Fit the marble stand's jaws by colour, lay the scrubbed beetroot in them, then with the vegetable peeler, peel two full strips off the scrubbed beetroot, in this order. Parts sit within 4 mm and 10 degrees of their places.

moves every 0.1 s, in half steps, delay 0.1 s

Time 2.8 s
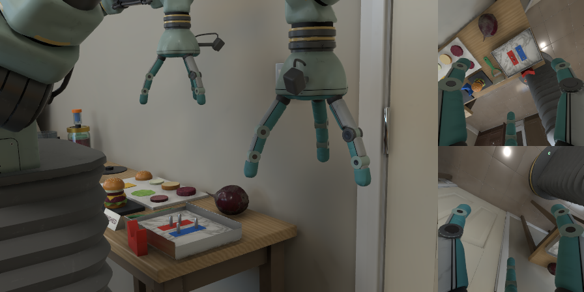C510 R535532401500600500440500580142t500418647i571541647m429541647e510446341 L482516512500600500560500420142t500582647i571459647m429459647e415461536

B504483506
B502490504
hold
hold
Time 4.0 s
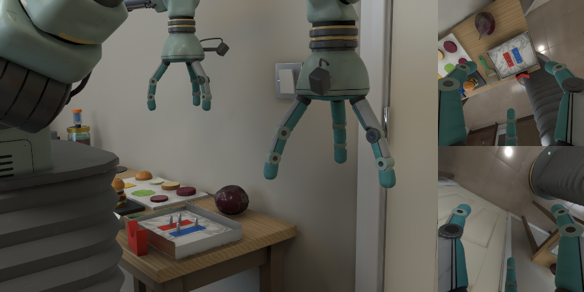C510 R538532400500600500439500579142t500418647i571541647m429541647e514446339 L482519508499600500569500428125t500570647i561465647m439465647e417463534

R496496501 L472558476500454500500t500495500i490506500m510505500
L470560474500454500500t500495500i497502500m503502500
L470560474500452498500t500494500i497502500m503502500
L470560474500452498500t500501500i496502500m504503500
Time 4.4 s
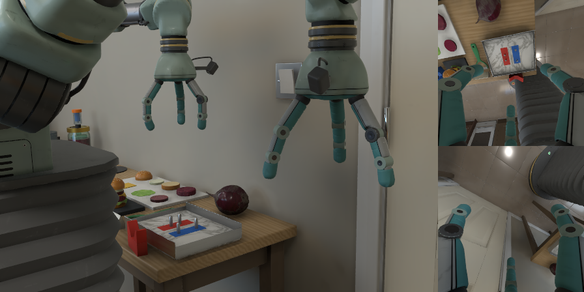C510 R538532400500600500439500579142t500418647i571541647m429541647e514446339 L477531504500600500587500451107t500562647i553470647m447469647e416471538

L472560474500452500500t500492501i481511499m519511499
L472560476500454500500t500497500i499501500m501501500
L472558476500454500500t500496500i499501500m501501500
L470558474500452500500t500500499i508495500m492495500
